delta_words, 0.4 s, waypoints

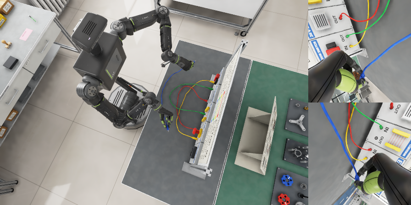R 1 1168 212, 4 45 -89, 94 29 19, 0, tips 12 37 124, 15 60 127, 7 44 66, -10 42 58, -21 41 53. L 185 1171 667, 65 54 54, -52 -20 83, 1, tips 13 -35 124, 16 -58 126, 6 -44 65, -10 -42 59, -21 -41 53. Base. Camera 1290, -7 95 30, 100 7 0

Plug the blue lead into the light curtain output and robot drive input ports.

R right 1 down 3 near 8 tipaway 0t501509497i501491498m500500500r500500500l500500500 L up 1 near 8 tipaway 0 close 1t502493498i501506498m500500500r500500500l500500500 B533435499
